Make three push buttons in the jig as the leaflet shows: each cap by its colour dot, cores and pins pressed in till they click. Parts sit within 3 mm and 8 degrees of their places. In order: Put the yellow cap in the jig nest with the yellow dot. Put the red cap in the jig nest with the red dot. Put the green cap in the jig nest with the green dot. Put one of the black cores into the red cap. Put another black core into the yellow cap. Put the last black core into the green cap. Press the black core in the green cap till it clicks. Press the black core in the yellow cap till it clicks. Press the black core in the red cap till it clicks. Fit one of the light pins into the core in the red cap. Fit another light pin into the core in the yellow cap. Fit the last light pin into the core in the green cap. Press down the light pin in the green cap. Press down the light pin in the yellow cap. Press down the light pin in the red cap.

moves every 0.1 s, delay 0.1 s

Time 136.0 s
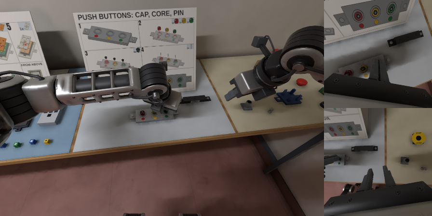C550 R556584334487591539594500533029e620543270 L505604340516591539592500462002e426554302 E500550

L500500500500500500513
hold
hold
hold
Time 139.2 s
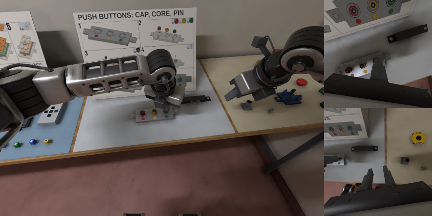C550 R556584334487591539594500533029e620543270 L505603338510597524592500461000e431551304 E500550

L475500497
L480505498
L489508498
L496510499
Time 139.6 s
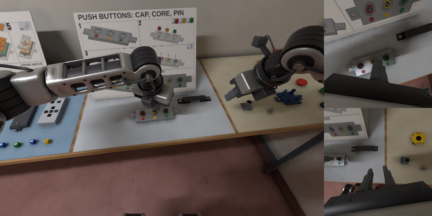C550 R556584334487591539594500533029e620543270 L497602337510597524592500461000e422551302 E500550

L499510500
L499510500
hold
L499507499
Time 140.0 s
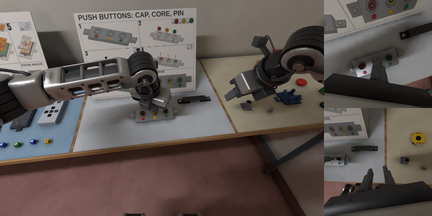C550 R556584334487591539594500533029e620543270 L496604338510596524592500461000e421552302 E500550

L499499500
L498491500
L488489499
L478492497e479492494
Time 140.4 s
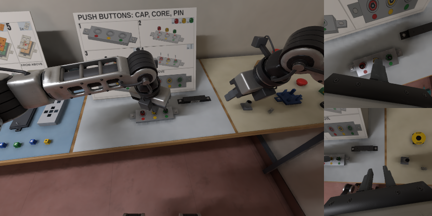C550 R556584334487591539594500533029e620543270 L495602337510597524592500461000e419551301 E500550

L475500497
L480505497
L489509498
L496510499
